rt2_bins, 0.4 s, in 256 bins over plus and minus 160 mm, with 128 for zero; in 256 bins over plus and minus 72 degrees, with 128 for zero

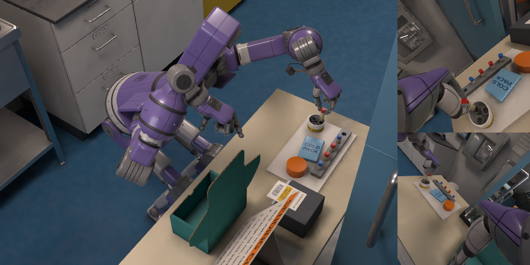R 449 -204 210, 0 0 -100, 94 34 0, 72, tips 15 -12 123, 16 106 124, 6 44 74, -10 40 66. L 612 149 97, 0 0 -100, -100 9 0, 2, tips 15 -35 124, 16 -59 125, 7 -44 63, -10 -42 56. Base. Camera 1036 -1003 1275, -44 52 -73, 80 60 -6

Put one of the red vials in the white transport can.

0 128 128 128 128 128 128 64 128 128 128 128 128 128 128 128 128 128 128 128 128 128 111 128 128 128 255 128 128 128 128 128 128 128 128 128 128 128 128 128 128 128
